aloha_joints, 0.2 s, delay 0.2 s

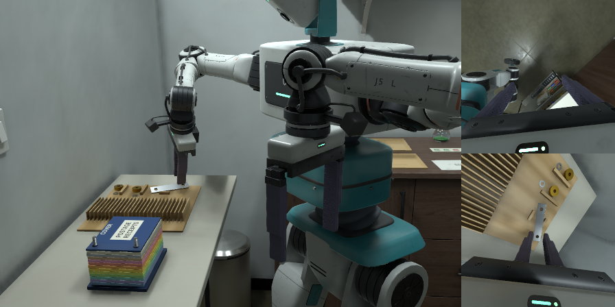R joints 107 80 -121 143 74 -100 73, 257 -384 50, -6 -37 -93, -15 -92 37, 26. L joints 119 73 -103 131 106 -96 -16, 321 290 164, 0 0 -100, 96 28 0, 122. Torso joints 374. Base. Camera 732 829 505, -45 -85 -29, -88 48 -3
[2.081, 1.283, -1.800, 2.295, 1.851, -1.668, -0.277, 0.95, 1.867, 1.392, -2.107, 2.493, 1.290, -1.746, 1.265, 0.21, 0.374, 0.000, 0.000, 0.000]

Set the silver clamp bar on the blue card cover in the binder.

[2.081, 1.282, -1.800, 2.295, 1.851, -1.668, -0.277, 0.95, 1.886, 1.544, -2.084, 2.487, 1.296, -1.685, 1.105, 0.28, 0.374, 0.000, 0.000, 0.000]
